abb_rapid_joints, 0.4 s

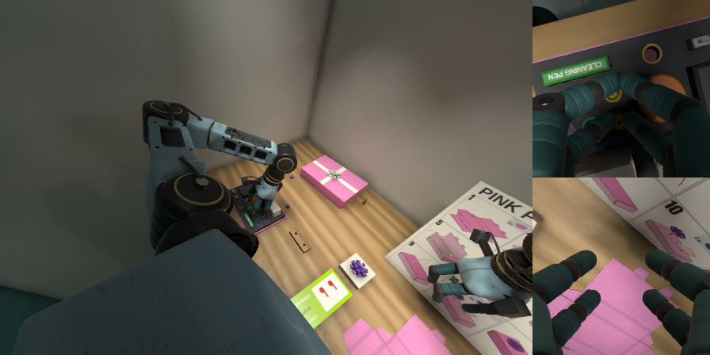R joints 82 24 -82 92 -97 94 -64, 478 -56 117, 0 0 -100, 65 -76 0, 36, tips 19 -26 131, 19 26 131, -19 26 131, -19 -26 131. L joints 63 94 -85 126 85 -95 -73, 240 404 42, -42 12 -90, 27 96 0, 0, tips 19 5 131, 19 -8 130, -19 -12 131, -19 9 132. Torso joints 642. Base. Head 60 46. Camera 93 71 563, 35 60 -72, 86 -51 0
T_ROB_R: MoveAbsJ [82.0,24.4,-82.3,91.8,-97.4,94.4,-63.6], vmax, fine, tool0;
T_ROB_R: g_MoveTo 36.3;
T_ROB_R: Set_thumb [18.5,-26.4,131.2];
T_ROB_R: Set_index [18.6,26.2,131.1];
T_ROB_R: Set_middle [-18.6,26.1,130.9];
T_ROB_R: Set_ring [-18.6,-25.9,131.0];
T_ROB_L: MoveAbsJ [62.5,94.2,-85.4,125.8,85.5,-95.2,-72.9], vmax, fine, tool0;
T_ROB_L: g_MoveTo 0.0;
T_ROB_L: Set_thumb [18.5,5.0,130.6];
T_ROB_L: Set_index [18.6,-8.1,130.3];
T_ROB_L: Set_middle [-18.6,-12.0,131.4];
T_ROB_L: Set_ring [-18.6,8.9,131.7];
Set_torso [642.0];
Set_base [0.0,0.0,0.0];
Set_head [59.6,46.0];

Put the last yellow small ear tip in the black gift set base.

T_ROB_R: MoveAbsJ [82.0,24.3,-82.3,91.7,-97.4,94.4,-63.6], vmax, fine, tool0;
T_ROB_R: g_MoveTo 36.0;
T_ROB_R: Set_thumb [18.5,-25.7,130.8];
T_ROB_R: Set_index [18.6,26.4,131.1];
T_ROB_R: Set_middle [-18.6,26.4,130.8];
T_ROB_R: Set_ring [-18.6,-25.8,130.9];
T_ROB_L: MoveAbsJ [62.5,94.0,-85.4,125.6,85.5,-95.1,-72.9], vmax, fine, tool0;
T_ROB_L: g_MoveTo 7.6;
T_ROB_L: Set_thumb [18.5,13.1,130.6];
T_ROB_L: Set_index [18.6,-14.1,130.3];
T_ROB_L: Set_middle [-18.6,-13.1,130.4];
T_ROB_L: Set_ring [-18.6,12.8,130.6];
Set_head [59.5,46.0];
